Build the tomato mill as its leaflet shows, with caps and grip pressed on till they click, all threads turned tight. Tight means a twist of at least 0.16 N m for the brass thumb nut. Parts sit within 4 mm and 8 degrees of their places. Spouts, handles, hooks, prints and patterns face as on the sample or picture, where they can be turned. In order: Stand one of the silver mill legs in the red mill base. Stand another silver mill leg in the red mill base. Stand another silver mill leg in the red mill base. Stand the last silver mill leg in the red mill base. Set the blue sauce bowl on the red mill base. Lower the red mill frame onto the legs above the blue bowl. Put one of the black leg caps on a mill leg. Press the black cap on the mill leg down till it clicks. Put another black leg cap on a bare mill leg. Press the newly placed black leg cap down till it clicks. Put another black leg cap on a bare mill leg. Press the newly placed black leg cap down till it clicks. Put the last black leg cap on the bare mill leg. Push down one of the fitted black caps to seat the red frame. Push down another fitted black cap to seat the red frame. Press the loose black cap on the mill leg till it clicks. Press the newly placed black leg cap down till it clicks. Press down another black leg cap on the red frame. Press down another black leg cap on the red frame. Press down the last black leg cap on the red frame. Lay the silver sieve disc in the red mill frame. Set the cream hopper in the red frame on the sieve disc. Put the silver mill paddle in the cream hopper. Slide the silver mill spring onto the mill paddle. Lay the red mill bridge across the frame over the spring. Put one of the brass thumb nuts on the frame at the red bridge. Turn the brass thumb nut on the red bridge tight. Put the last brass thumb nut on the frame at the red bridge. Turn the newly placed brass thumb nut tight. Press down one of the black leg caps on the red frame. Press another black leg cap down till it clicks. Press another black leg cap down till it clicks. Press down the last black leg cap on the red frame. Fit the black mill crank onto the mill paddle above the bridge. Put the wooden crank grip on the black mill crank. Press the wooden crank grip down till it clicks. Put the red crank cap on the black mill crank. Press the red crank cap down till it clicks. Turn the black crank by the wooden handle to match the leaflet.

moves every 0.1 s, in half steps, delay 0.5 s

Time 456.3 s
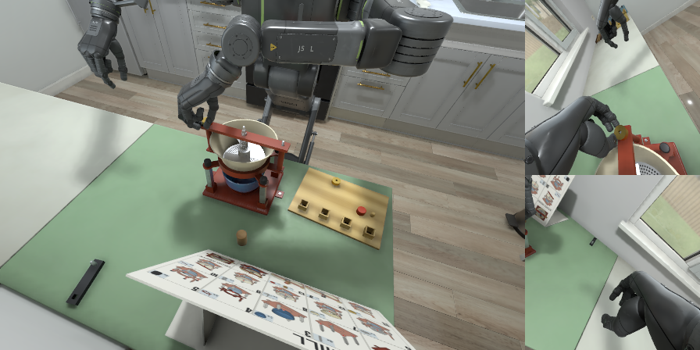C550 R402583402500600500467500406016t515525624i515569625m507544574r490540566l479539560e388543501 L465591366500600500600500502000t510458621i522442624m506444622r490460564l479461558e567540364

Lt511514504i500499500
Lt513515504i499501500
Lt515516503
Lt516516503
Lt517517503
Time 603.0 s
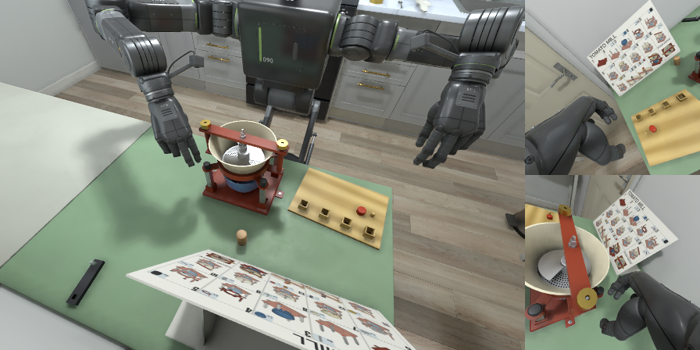C550 R456605354507599507540504409040t515519624i524574625m506574625r490540566l478539560e395555435 L585583339500600500533500595045t515483625i524423626m506423625r490460566l479461560e648564410

R425532415482528503500t500501500i500499500m500499500e520522470
R425530415482530503500t500504499i500498499m500497499e525520462
R427530416481528505500t501510497i499495499m500494498r500500497l501500498e530522458
R427534416483528506500t500501500i499500500m500499500r500500499l501500500
R427530416483528506500t500497501i500502501m500502501r500500501
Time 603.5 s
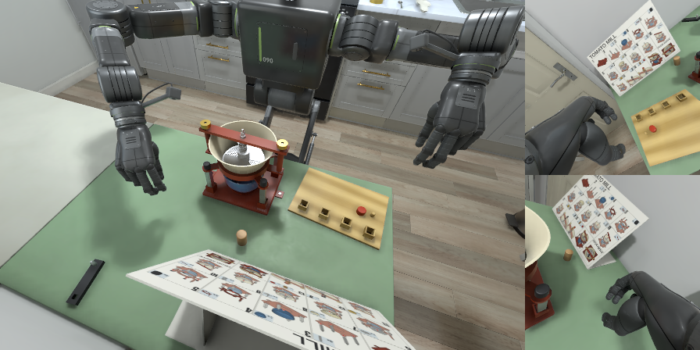C550 R439612334508599494520492402023t515527624i524565625m506565626r490540566l478539560e397560432 L585583339500600500533500595045t515483625i524423626m506423625r490460566l479461560e648564410

R431532421484528504500t499494502r500500502
R440532429485526505500r500500501
R457534451488518504500
R477530472493510503500
R489520491
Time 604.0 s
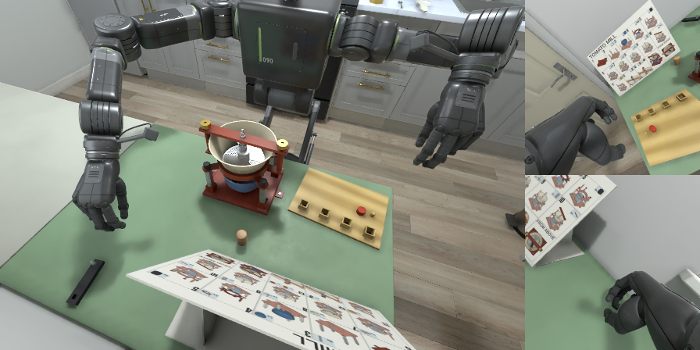C550 R421620313502598479498479402010t516536622i523560624m506561624r490540564l479539559e403566423 L585583339500600500533500595045t515483625i524423626m506423625r490460566l479461560e648564410

hold
hold
hold
hold
R501498503
